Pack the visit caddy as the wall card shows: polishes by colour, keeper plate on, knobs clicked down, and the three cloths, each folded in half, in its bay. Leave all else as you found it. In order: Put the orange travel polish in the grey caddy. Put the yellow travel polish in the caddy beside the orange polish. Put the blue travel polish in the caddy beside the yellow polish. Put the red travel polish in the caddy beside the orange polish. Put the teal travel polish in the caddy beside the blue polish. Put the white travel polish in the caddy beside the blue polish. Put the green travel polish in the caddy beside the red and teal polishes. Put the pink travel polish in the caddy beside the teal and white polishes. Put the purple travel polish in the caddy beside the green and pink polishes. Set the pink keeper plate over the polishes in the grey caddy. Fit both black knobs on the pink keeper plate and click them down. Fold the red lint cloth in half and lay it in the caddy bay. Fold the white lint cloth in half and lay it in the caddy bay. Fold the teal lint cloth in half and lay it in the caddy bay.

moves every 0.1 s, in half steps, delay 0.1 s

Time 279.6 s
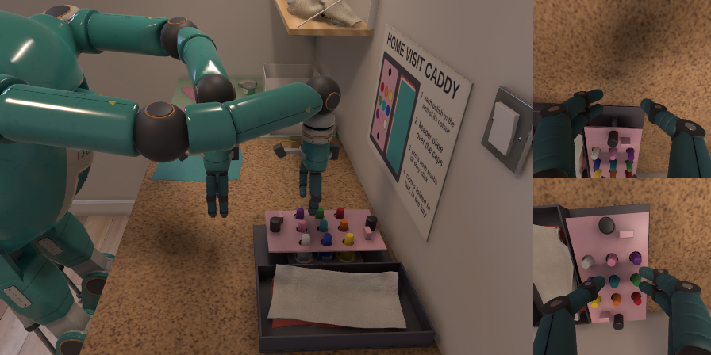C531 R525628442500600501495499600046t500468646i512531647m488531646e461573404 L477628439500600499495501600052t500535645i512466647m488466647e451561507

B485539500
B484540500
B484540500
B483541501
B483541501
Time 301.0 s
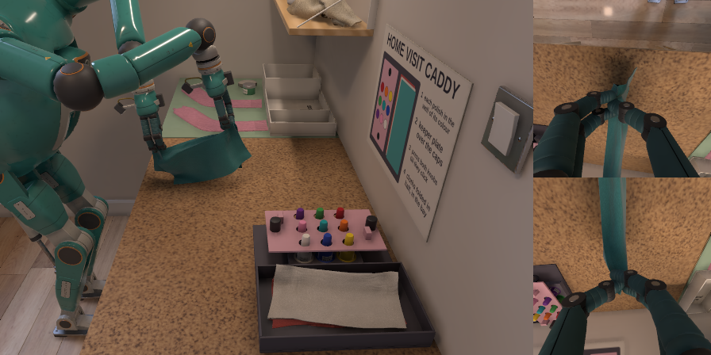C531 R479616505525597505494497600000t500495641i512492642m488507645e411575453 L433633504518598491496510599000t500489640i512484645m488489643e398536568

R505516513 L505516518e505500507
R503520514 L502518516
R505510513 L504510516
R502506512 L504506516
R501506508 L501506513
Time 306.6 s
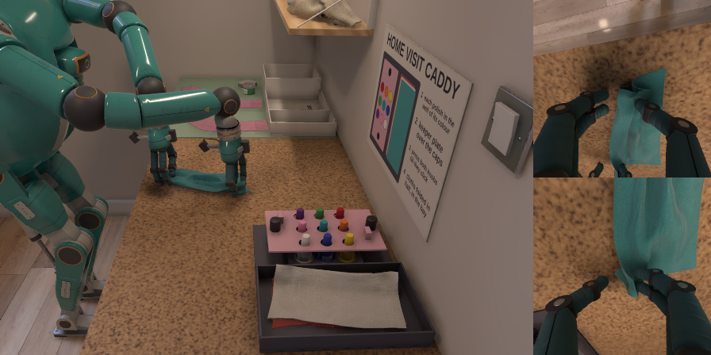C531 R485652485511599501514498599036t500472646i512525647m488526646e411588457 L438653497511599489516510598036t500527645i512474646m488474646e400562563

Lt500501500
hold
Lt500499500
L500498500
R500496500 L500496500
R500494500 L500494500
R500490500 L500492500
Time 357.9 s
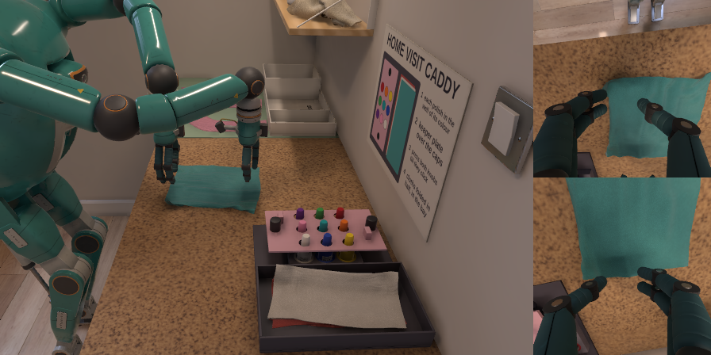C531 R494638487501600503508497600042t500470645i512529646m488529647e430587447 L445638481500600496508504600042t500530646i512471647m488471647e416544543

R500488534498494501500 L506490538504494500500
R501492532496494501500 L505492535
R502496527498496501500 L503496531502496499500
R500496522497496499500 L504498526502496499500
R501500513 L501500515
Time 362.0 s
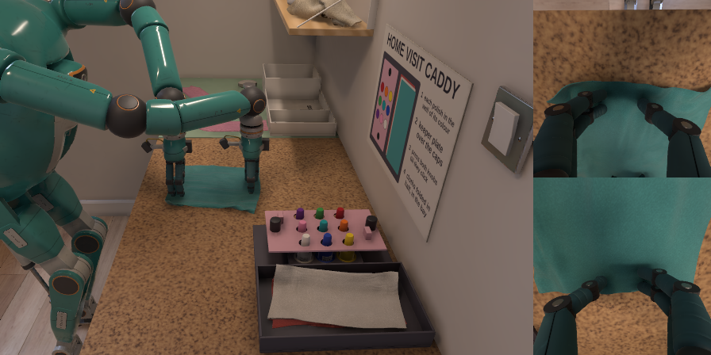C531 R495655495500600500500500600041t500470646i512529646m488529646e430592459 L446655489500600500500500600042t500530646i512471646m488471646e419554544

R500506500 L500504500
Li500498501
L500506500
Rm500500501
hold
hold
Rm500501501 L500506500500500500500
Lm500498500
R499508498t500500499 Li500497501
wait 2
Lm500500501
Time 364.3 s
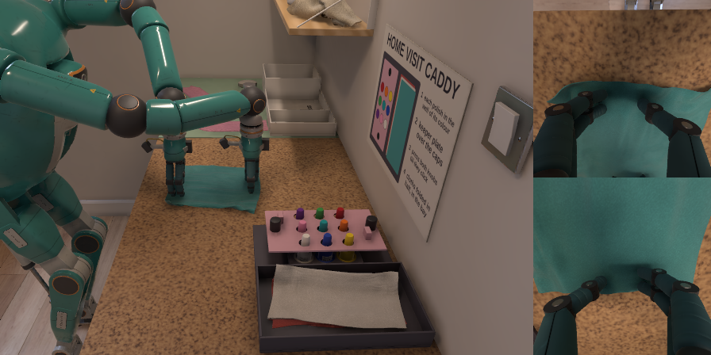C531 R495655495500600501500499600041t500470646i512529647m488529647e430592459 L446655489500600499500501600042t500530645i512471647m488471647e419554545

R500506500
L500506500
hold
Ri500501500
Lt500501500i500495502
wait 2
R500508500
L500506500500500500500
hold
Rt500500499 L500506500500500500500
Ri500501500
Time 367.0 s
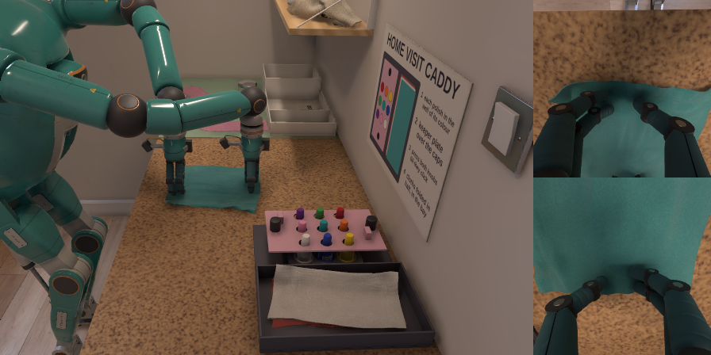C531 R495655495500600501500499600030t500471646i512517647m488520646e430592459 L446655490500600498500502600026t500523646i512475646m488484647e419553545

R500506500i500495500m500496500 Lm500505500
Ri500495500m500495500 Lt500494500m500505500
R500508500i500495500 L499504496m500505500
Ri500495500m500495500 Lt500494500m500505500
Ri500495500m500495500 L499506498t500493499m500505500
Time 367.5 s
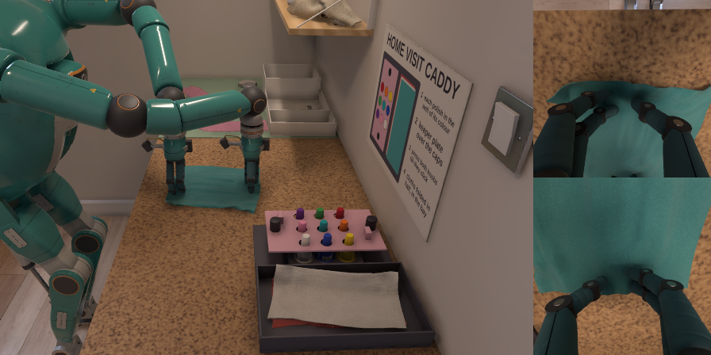C531 R495655495500600501500499600025t500471646i512511647m488516647e430592459 L446655490500600498500502600020t500520646i512475646m488490647e419553545

Ri500495500m500494500 Lt500493499m500505500
Ri500495500 Lt500493499m500505500
Ri500495500m500499500 Lt500493499m500505500
R500508496i500494500 Lt500493499m500505500
Rt500502499i500499499m500497499 Lt500493499
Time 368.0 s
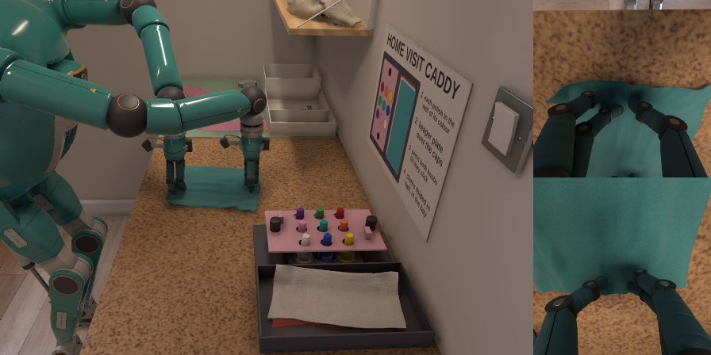C531 R495655496500600501499499600021t500471646i512504647m488515647e430592459 L446655490500600499500501600012t500515646i512475646m488497647e419553545

Rt500514496i500492496m500488496 Lt500493499
Rt500526490i500484490m500479491 Lt500493499
R500506496t500531486i500479487m500474487 Lt500493499
Rt500523489i500483490m500480490 Lt500493499m500502499
Ri500486493m500486494 Lt500492499
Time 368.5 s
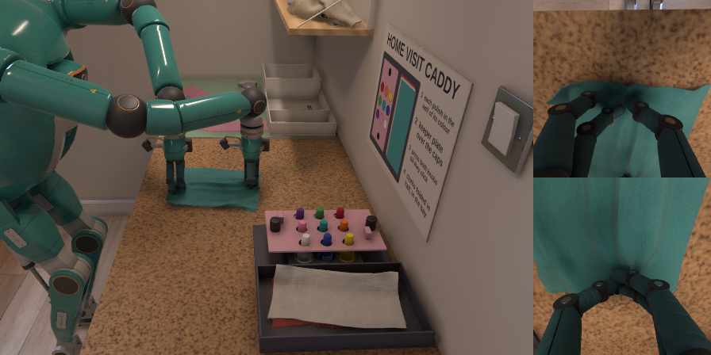C531 R495655495500600501500499600000t500491639i512493641m488497640e430592459 L446655490500600499500501600008t500511647i512475646m488498647e419553545

R500502500t500515493i500485493 Lt500494499
Rt500516492i500485492m500490495 Lt500486493i500509498m500510495
Rm500489494 Lt500475486i500518495m500518490
Rt500518491 L499506496t500468479i500524491m500525485
Rm500489494 Lt500474482i500518493m500522486
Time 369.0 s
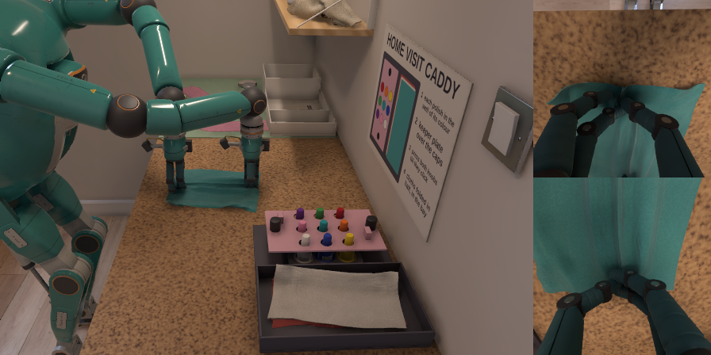C531 R495655495500600501500499600000t500491640i512492642m488494640e430592459 L446655490500600498500502600000t500501643i512486644m488501645e419553545

hold
Rm500490495 Lt500479486i500513495m500519488
Rt500518490m500489494
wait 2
Lt500479485
Li500514494
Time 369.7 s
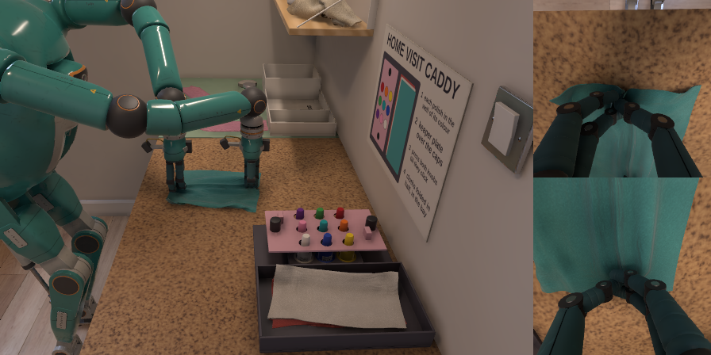C531 R495655495500600501500499600000t500492641i512492643m488492641e430592459 L446655490500600498500502600000t500498642i512487643m488504644e419553545

hold
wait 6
R500498500 L500496500
R500494500 L500492500
R500490500 L502488499
R500486500 L500488500
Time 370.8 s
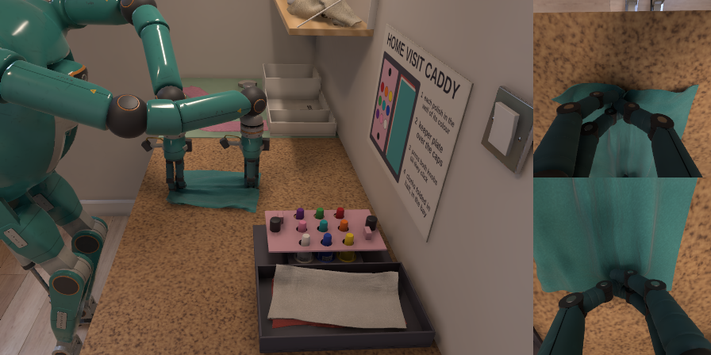C531 R495654495500600501500499600000t500493641i512492643m488492641e430592458 L446654489500600498500502600000t500498642i512487643m488504644e419552545

R500484500 L500484500
R500482500 L500484500
R500482500t500518490i500485490 L500482500
R500482500 L500482500
R500488500 L500488500
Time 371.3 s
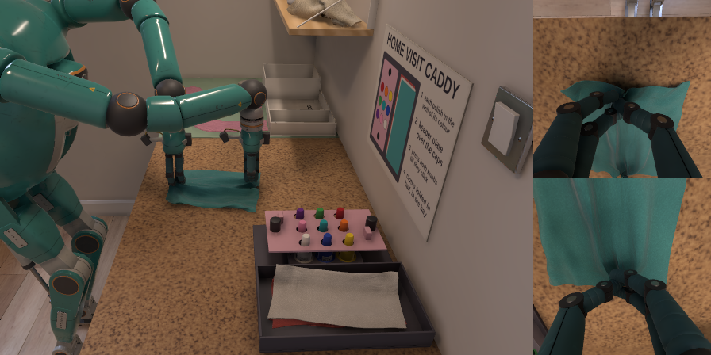C531 R495649495500600501500499600000t500493641i512492643m488492641e431590457 L446648489500600498500502600000t500497641i512487643m488504644e419548546

Ri500489491
R500502500
R500500500t500517490i500490492m500491494 L500500500
R500498496t500510494i500494495m500495497
R500496489t500504498i500498499m500500499
R501496485t500498500i500503501m500504502
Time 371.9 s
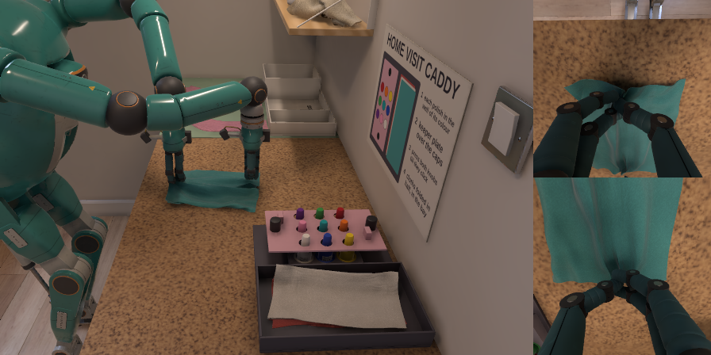C531 R495648494500600501500499600000t500493641i512495643m488494641e431589456 L446648490500600498500502600000t500497641i512487644m488504644e419548546

R499496481t500492503i500507503m500509504
R500498477t500489504i500510504m500512506
R500498472t500494504
R498500473500502500500t500497502
R497504471500504500500i500502501m500502501
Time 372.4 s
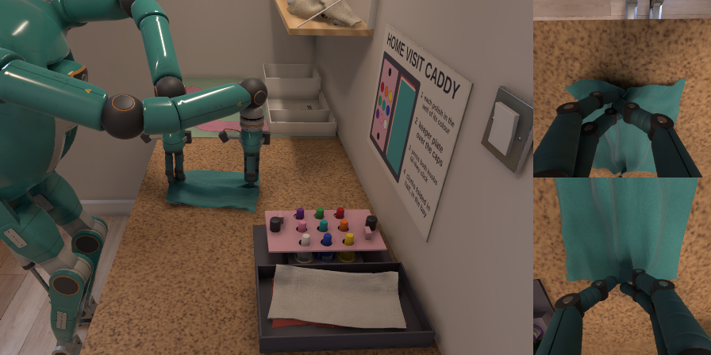C531 R495647487500600501501499600003t500485645i512505647m488506647e430590451 L446648489500600498500502600000t500497641i512487644m488504644e419548546

R497508469498506501500t500502500
R497510469t500503500
R498512473499504498500i500499500m500499500
R498514479499504498500t500503501
R500516483t500503501
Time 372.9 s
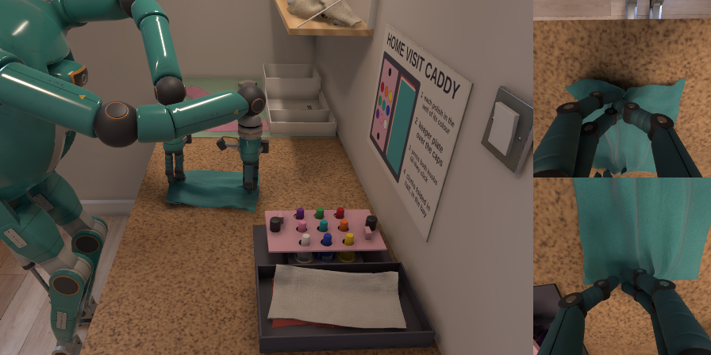C531 R494650481501600500505500600001t500488645i512505647m488505647e428592446 L446648489500600498500502600000t500497641i512487644m488504644e419548546

R501518487t500504500
R500520489t500505500i500499500m500499500
R499518492t500503499i500497499m500497499
R500510496t500513493i500488494m500487494
Rt500523486i500479489m500479489
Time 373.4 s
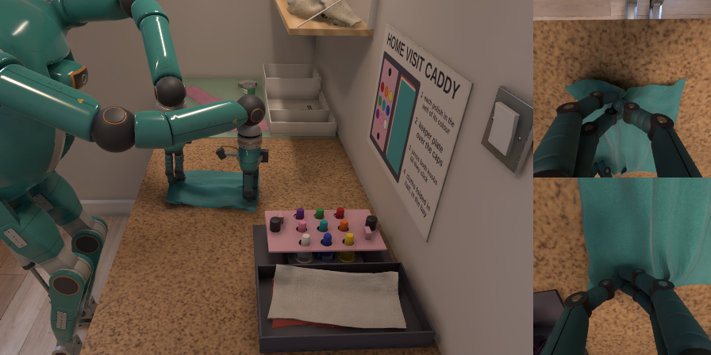C531 R494654478500600500505500600000t500493645i512502646m488502646e428594445 L446648489500600498500502600000t500497641i512487644m488504644e419548546

R501500502t500527482i500477486m500476486
Rm500479487
Ri500480488
R500502500t500522485i500481489m500481488
R500504500
R499506498
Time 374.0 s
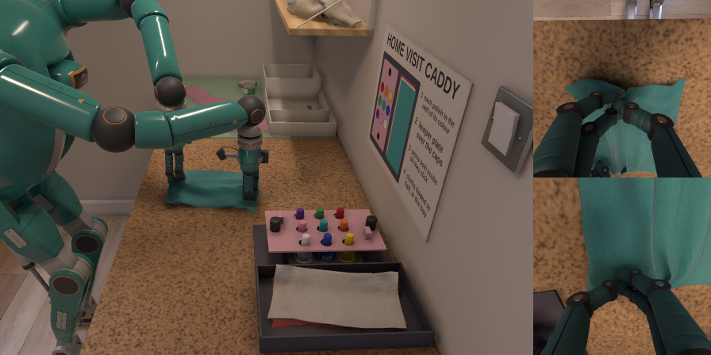C531 R495655478500600500505500600000t500498642i512498644m488498644e428594445 L446648489500600498500502600000t500497641i512487644m488505644e419548546

R499506498
R500506500
R500506500
hold
hold
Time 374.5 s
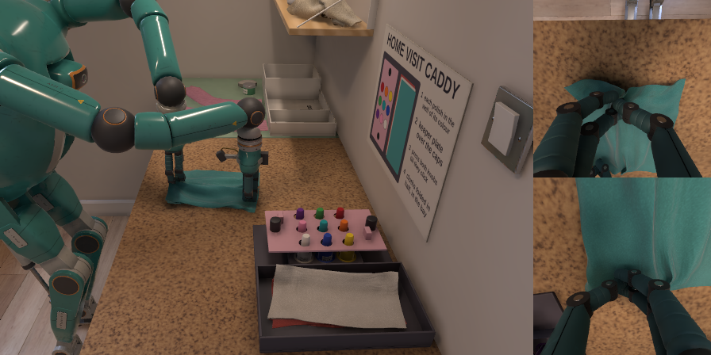C531 R495655478501600500505500600000t500498642i512497644m488497644e427594445 L446648490500600498500502600000t500496641i512487644m488506643e419548546

hold
R501506497m500482489 Lt500481486
R499506492 Lm500516490
R499506485
R498506479
R499506475
R498506473
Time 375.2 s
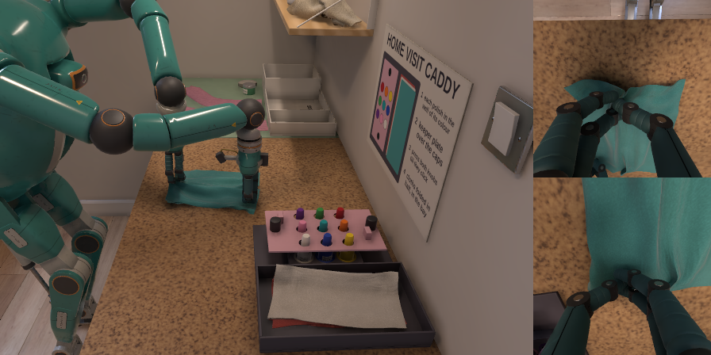C531 R494655475501600500505500600000t500498642i512497644m488497644e427594443 L446648490500600498500502600000t500496641i512487644m488506643e419548546

R497506471
R496506472
R497506475
R498506479
R497506482
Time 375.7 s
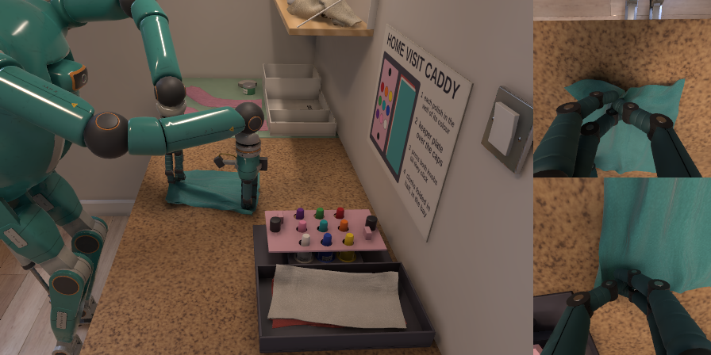C531 R494655470501600500504500600000t500498642i512497644m488497644e426594440 L446648490500600498500502600000t500496641i512487644m488506643e419548546

hold
R499506492
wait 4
R500500500500500500500
R499498498
R499494498
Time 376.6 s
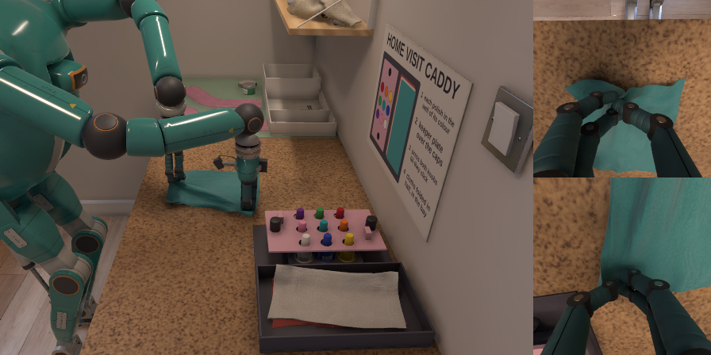C531 R494655469501600500505500600000t500499642i512497644m488497644e425594438 L446649489500600498500502600000t500496641i512487644m488506643e419548546

R499486498501502502500
R501480502
R501480502
R499486503
R500492500
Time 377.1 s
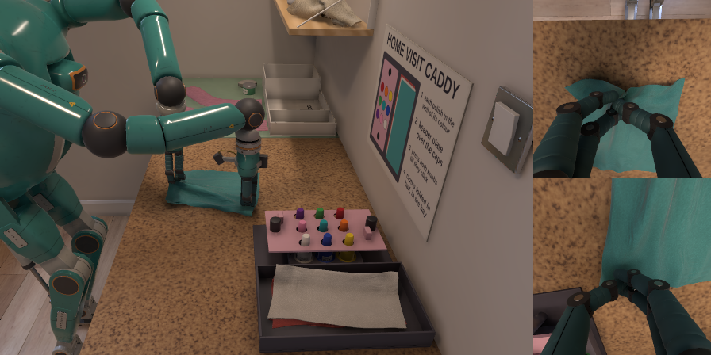C531 R494651469500600500506500600000t500499642i512497644m488497644e426593438 L446648489500600498500502600000t500496641i512487644m488506643e419548546

hold
R500500500
Rt500519488i500487491m500486491
Rt500514491i500491494m500490494
Rt500509494i500495496m500495496
Rt500505497i500498498m500497498
R499502498t500498500i500502501m500502500
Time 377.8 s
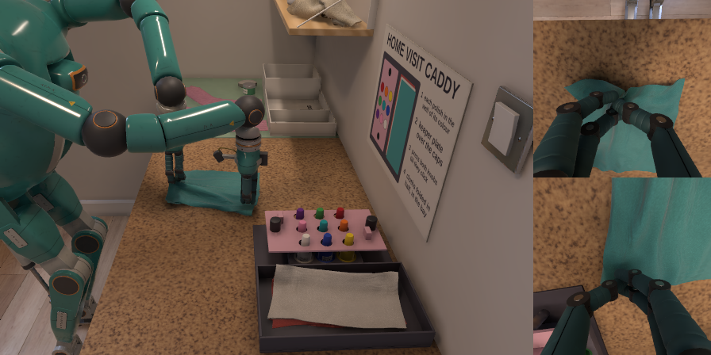C531 R494651469500600500505500600000t500498642i512499644m488500645e426592438 L446648489500600498500502600000t500496641i512487644m488506643e419548546

Rt500494502i500505502m500504502
hold
Rt500495501m500503501
Rm500503501
R501498502t500493501i500507502m500506501
R500492506t500484503i500517503m500516503
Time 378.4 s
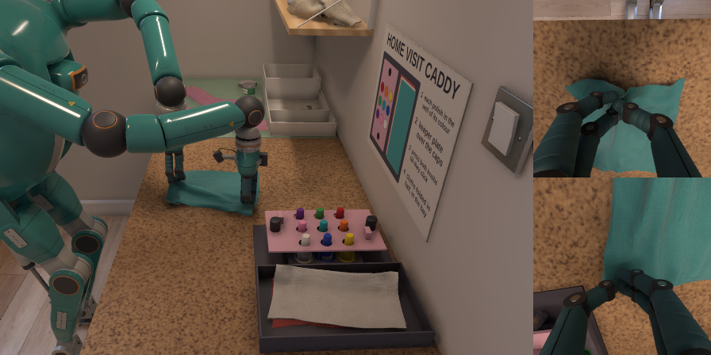C531 R494651469500600500506500600000t500492643i512504646m488505646e426593438 L446648489500600498500502600000t500496641i512487644m488506643e419548546

R500486511t500476502i500526502m500525502
R501482513t500478502i500525501m500524501
R501482515i500517500
R501484519t500494500i500508499m500508499
R500484523t500499500
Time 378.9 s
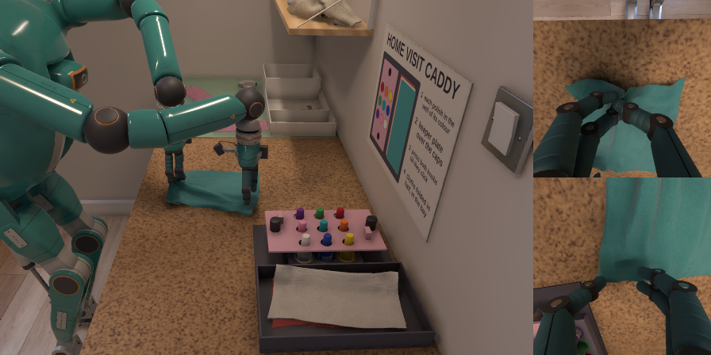C531 R494646473500600500506500600045t500468645i512530647m488530647e427591440 L446648489500600498500502600000t500496641i512487644m488506643e419548546

R501486525500502500500i500500499m500500499
R501488525500504500500t500501500
R501490525500504500500
R501490525
R499494526500502500500t500501500i500499500m500499500
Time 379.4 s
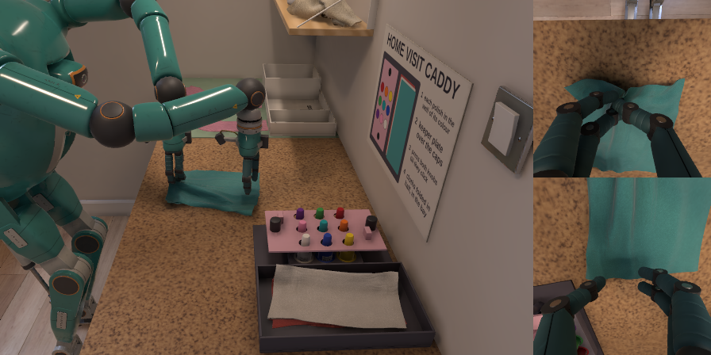C531 R494643480500600500508500600044t500469645i512530646m488530647e429589444 L446648489500600498500502600000t500496641i512487644m488506643e419548546

R498496522500504500500
R499498520
R501498515
hold
hold
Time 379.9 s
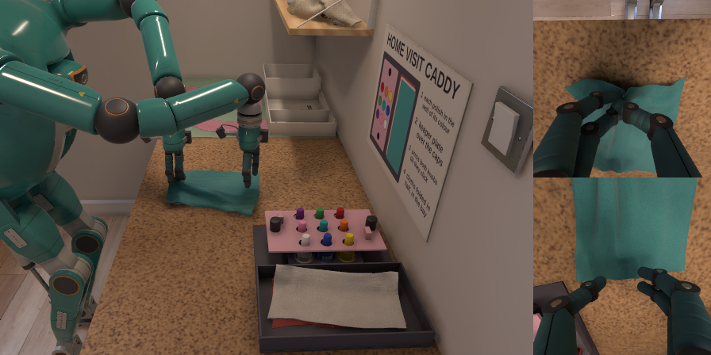C531 R494642484500600500509500600042t500469645i512529646m488529647e429589447 L446648489500600498500502600000t500496641i512487644m488506643e419548546

hold
R501506502
R501514504
R500520506
R500522506
R502526506502498499500
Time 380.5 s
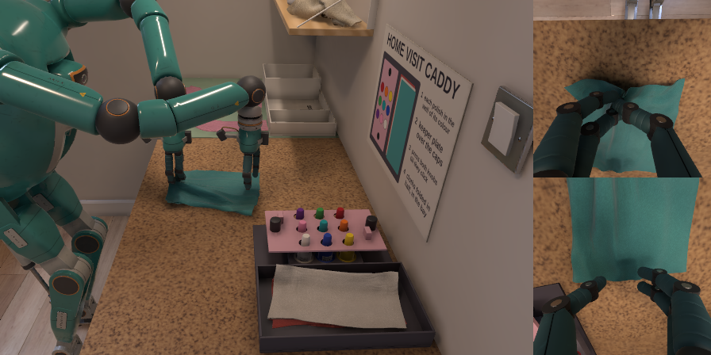C531 R494646485500600500509500600042t500469645i512529646m488529647e429591448 L446648489500600498500502600000t500496641i512487644m488506643e419548546

R501528504
R500526500
R500524500
R500522500
R500516500
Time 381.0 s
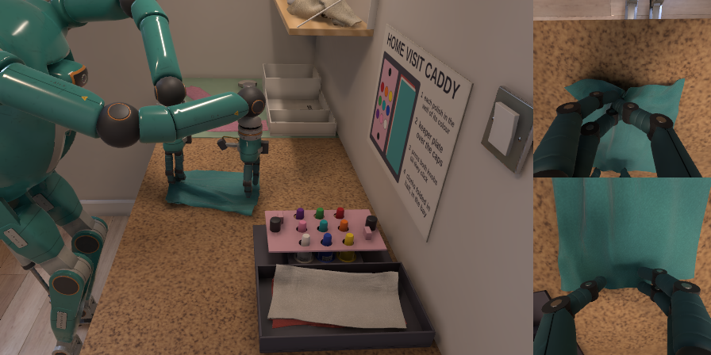C531 R494653485500600501509499600042t500469645i512529646m488529647e429594450 L446648489500600498500502600000t500496641i512487644m488506643e419548546

R500508500
hold
hold
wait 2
R500502500
R500504500
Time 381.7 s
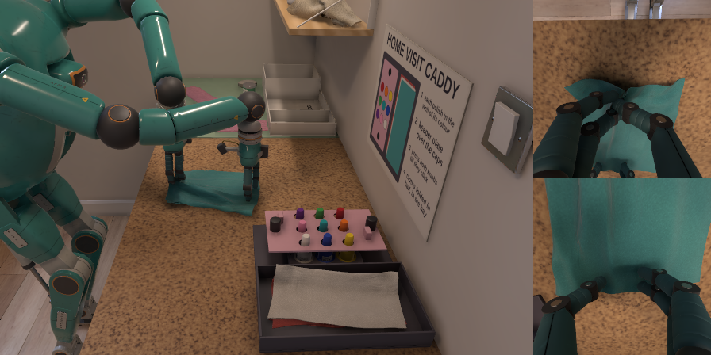C531 R494654485500600501509499600042t500469645i512529646m488529647e428594450 L446648489500600498500502600000t500496641i512487644m488506643e419548546

R500506500
R500506500
R500506500
R500508500
Rt500501501
hold
Rm500501500
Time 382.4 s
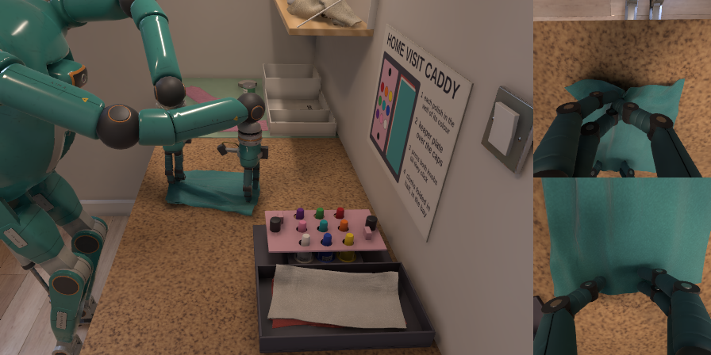C531 R494655485501600501509499600042t500470646i512529646m488529646e428594450 L446648489500600498500502600000t500496641i512487644m488506643e419548546

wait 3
Rt500517500
hold
Rt500517499
hold
hold
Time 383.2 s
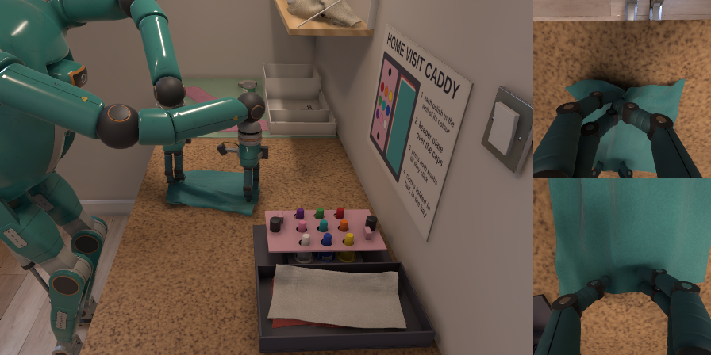C531 R494654484500600500509500600033t500479647i512529646m488529646e428594450 L446648489500600498500502600000t500496641i512487644m488506643e419548546

hold
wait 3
R499508509
R499506509
R500504506t500507499
hold
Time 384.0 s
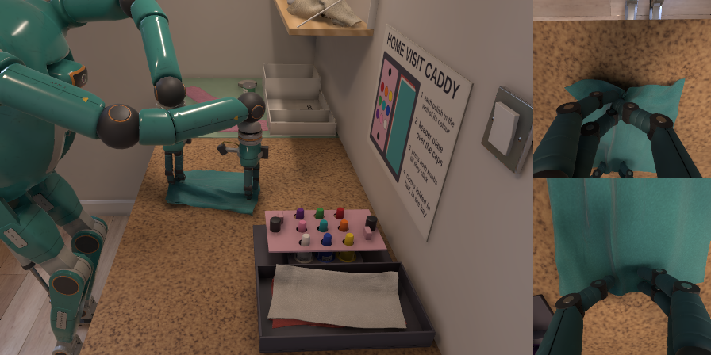C531 R495655485500600500509500600029t500483646i512529646m488529646e429594450 L446648489500600498500502600000t500496641i512487644m488506643e419548546

hold
hold
hold
hold
R499506503
hold
hold
hold
Rt500504499
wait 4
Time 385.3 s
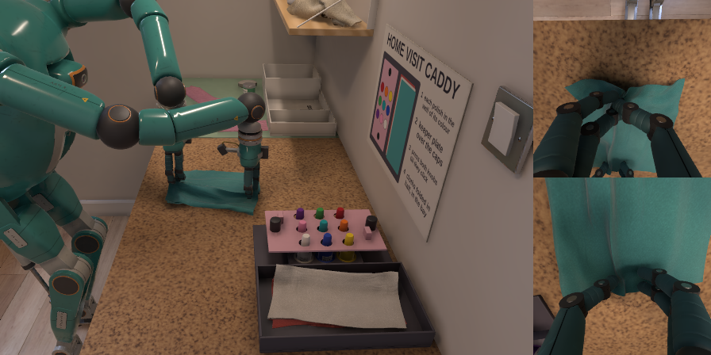C531 R495655485501600501509499600025t500486646i512529646m488529646e428594450 L446648489500600498500502600000t500496641i512487644m488506643e419548546

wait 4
R500506504500500500500
R500506504498500501500
R500506504496500501500
R500506504494500502500
hold
Rt500501500
